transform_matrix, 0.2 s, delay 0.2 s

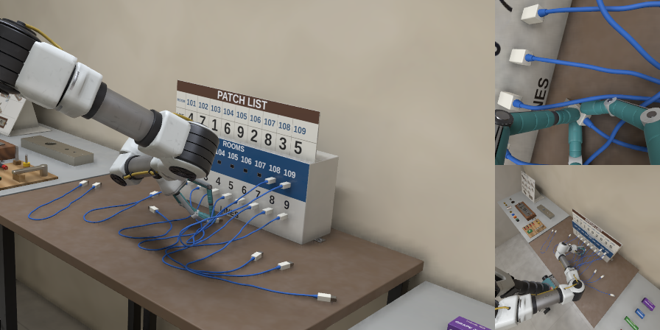R 663 -89 16, 66 -26 -71, -66 25 -71, 5, tips 0 -4 196, 12 4 199, -10 3 199. Base. Camera -512 -1253 646, 72 64 -28, 68 -73 7
matrix: -0.358 -0.662 0.658 0.663 -0.934 0.250 -0.256 -0.089 0.005 -0.706 -0.708 0.016; gripper: 0.005; thumb: 0.000 -0.004 0.196; index: 0.012 0.004 0.199; middle: -0.010 0.003 0.199
base: 0.000 0.000 0.000

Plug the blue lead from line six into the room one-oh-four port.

matrix: -0.271 -0.667 0.694 0.662 -0.962 0.189 -0.195 -0.089 -0.001 -0.721 -0.693 0.073; gripper: 0.010; thumb: 0.000 0.007 0.192; index: -0.011 -0.006 0.189; middle: 0.013 -0.008 0.190
